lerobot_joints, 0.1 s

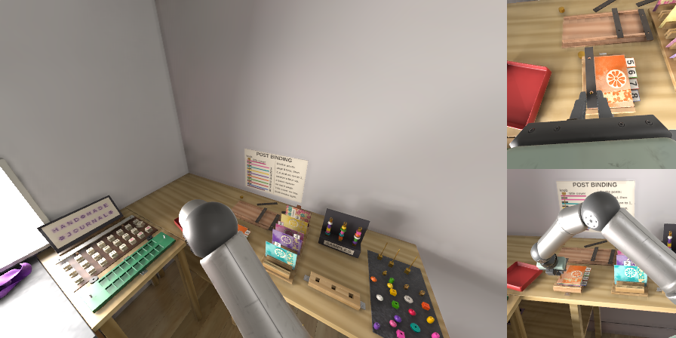R joints -42 45 -13 90 -43 39 100, 638 233 91, 50 -34 -79, -57 -82 0, 19. Torso joints 474. Base. Camera 23 139 735, 88 -11 -46, -12 -99 0
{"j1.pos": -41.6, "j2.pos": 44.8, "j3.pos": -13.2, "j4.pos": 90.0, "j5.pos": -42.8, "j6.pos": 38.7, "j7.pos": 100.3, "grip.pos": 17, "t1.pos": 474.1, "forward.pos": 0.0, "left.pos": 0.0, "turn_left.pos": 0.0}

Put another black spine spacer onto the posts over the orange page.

{"j1.pos": -41.1, "j2.pos": 45.8, "j3.pos": -12.5, "j4.pos": 90.2, "j5.pos": -44.4, "j6.pos": 38.0, "j7.pos": 102.2, "grip.pos": 12, "t1.pos": 473.8, "forward.pos": -0.1, "left.pos": 0.1, "turn_left.pos": 0.0}
